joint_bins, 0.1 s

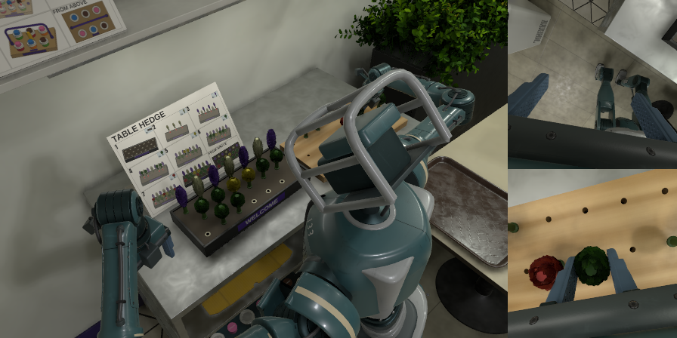R joints 82 109 -92 84 95 -61 -7, 294 -697 940, 31 -12 -94, -32 -95 1, 39. L joints 129 64 -95 110 117 -112 50, 361 297 1183, 1 0 -100, 0 -100 0, 110. Torso joints 399. Base. Camera -81 519 1897, 41 -57 -71, -84 -53 -6

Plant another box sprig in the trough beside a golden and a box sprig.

128 129 138 131 126 118 131 65 128 128 128 128 128 128 128 255 128 128 128 128
